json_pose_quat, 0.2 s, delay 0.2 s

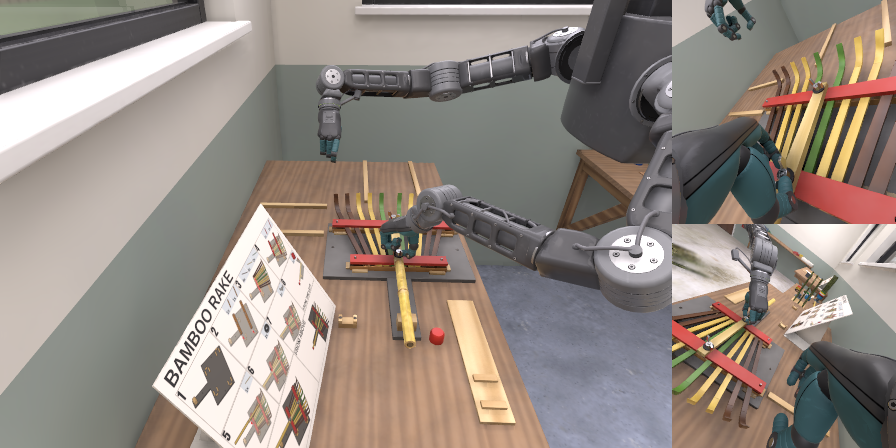R 666 -152 180, 0 0 -100, 0 100 0, 25, tips 16 19 106, 16 75 108, 6 43 74, -10 40 66. L 495 118 41, -1 1 -100, -71 70 1, 5, tips 18 -33 106, 18 -61 108, 6 -44 68, -10 -41 60. Base. Camera 621 937 650, 3 -84 -54, -100 -4 0
{"right": {"position": [0.666, -0.152, 0.180], "rotation": [0.002, -0.001, -1.000, 0.001], "gripper": 0.025, "thumb": [0.016, 0.019, 0.106], "index": [0.016, 0.075, 0.108], "middle": [0.006, 0.043, 0.074], "ring": [-0.010, 0.040, 0.066]}, "left": {"position": [0.495, 0.118, 0.041], "rotation": [0.001, 0.388, -0.922, -0.006], "gripper": 0.005, "thumb": [0.018, -0.033, 0.106], "index": [0.018, -0.061, 0.108], "middle": [0.006, -0.044, 0.068], "ring": [-0.010, -0.041, 0.060]}, "base": [0.000, 0.000, 0.000]}

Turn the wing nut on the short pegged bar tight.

{"right": {"position": [0.665, -0.152, 0.180], "middle": [0.006, 0.043, 0.075]}, "left": {"position": [0.496, 0.116, 0.042], "rotation": [0.003, 0.073, -0.997, -0.003], "gripper": 0.004, "thumb": [0.017, -0.035, 0.106], "index": [0.018, -0.061, 0.107], "middle": [0.007, -0.044, 0.072], "ring": [-0.010, -0.040, 0.063]}}
